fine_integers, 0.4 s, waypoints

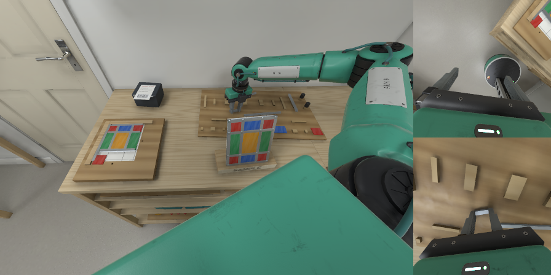R 571 -435 23, 0 0 -100, -13 -99 0, 31. L 384 401 274, 0 0 -100, 0 -100 0, 110. Base. Head -28 52. Camera 120 -35 549, 54 -29 -79, -47 -88 0
57082,-43521,2295,31330,-2101,0,3074,38375,40109,27405,31407,-3,-37,11000,0,0,0,-4892,9035

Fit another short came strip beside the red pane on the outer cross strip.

57040,-42218,6228,31375,-1440,14,2088,38354,40095,27418,31406,-3,-21,11000,0,0,0,-4885,9035
